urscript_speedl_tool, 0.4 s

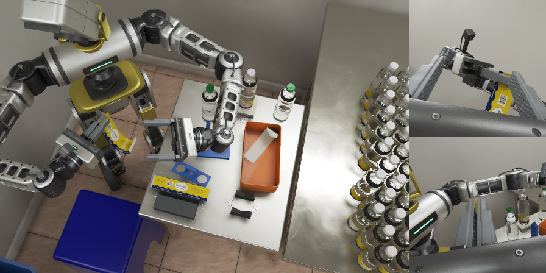R -269 934 487, 55 0 83, 83 -1 -55, 2. L -144 924 426, -91 -37 -18, -16 -8 98, 85. Base. Camera 1393, 0 90 43, 100 0 0

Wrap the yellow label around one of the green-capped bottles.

speedl(in_tool([-0.014, 0.053, -0.103, -0.44, 0.00, 0.00]), a=5) # right
rq_move(255) # right
speedl(in_tool([-0.023, 0.083, -0.239, 0.88, -0.61, -0.56]), a=5) # left
rq_move(58) # left
set_base([0.000, 0.000, 0.000])
